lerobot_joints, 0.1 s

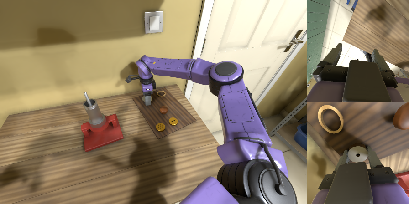R joints 109 45 58 73 80 92 -71, 599 -338 22, 0 0 -100, -91 42 0, 57. L joints 161 -16 -38 103 51 -87 -16, 439 390 216, 0 0 -100, 0 -100 0, 94. Torso joints 642. Base. Head -35 44. Camera 118 -47 542, 59 -41 -70, -57 -82 0
{"right_j1.pos": 108.9, "right_j2.pos": 45.4, "right_j3.pos": 58.5, "right_j4.pos": 73.3, "right_j5.pos": 80.4, "right_j6.pos": 92.4, "right_j7.pos": -70.8, "right_grip.pos": 60, "left_j1.pos": 160.9, "left_j2.pos": -16.3, "left_j3.pos": -37.6, "left_j4.pos": 102.7, "left_j5.pos": 50.6, "left_j6.pos": -86.6, "left_j7.pos": -16.3, "left_grip.pos": 100, "t1.pos": 642.4, "forward.pos": 0.0, "left.pos": 0.0, "turn_left.pos": 0.0, "pan.pos": -34.7, "tilt.pos": 44.0}

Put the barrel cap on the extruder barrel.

{"right_j1.pos": 110.6, "right_j2.pos": 45.3, "right_j3.pos": 58.3, "right_j4.pos": 73.3, "right_j5.pos": 80.4, "right_j6.pos": 94.3, "right_j7.pos": -71.7, "right_grip.pos": 50, "left_j1.pos": 160.9, "left_j2.pos": -16.3, "left_j3.pos": -37.6, "left_j4.pos": 102.7, "left_j5.pos": 50.6, "left_j6.pos": -86.6, "left_j7.pos": -16.3, "left_grip.pos": 100, "t1.pos": 642.4, "forward.pos": 0.0, "left.pos": 0.0, "turn_left.pos": 0.0, "pan.pos": -34.6, "tilt.pos": 44.0}
